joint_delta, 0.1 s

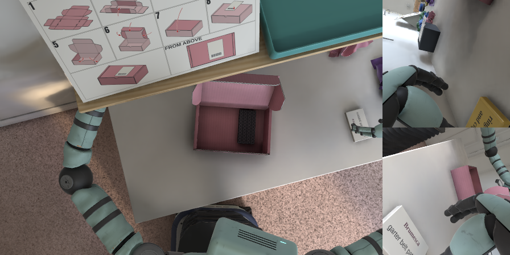R joints 52 82 -6 76 163 -118 -62, 568 -417 75, 34 17 -92, -28 96 7, 77, tips 12 -5 104, 18 84 106, 3 84 105. L joints 86 67 -40 72 120 -74 -43, 738 273 79, 43 5 -90, -26 96 -7, 74, tips 13 4 105, 18 -82 105, 4 -83 105. Torso joints 61. Base. Camera 438 121 1184, 9 0 -100, 3 -100 0

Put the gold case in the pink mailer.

R499500501500501500500499t500500500i500500500m500500500 L526461496416483493469499t500500500i500500500m500500500 B500500500
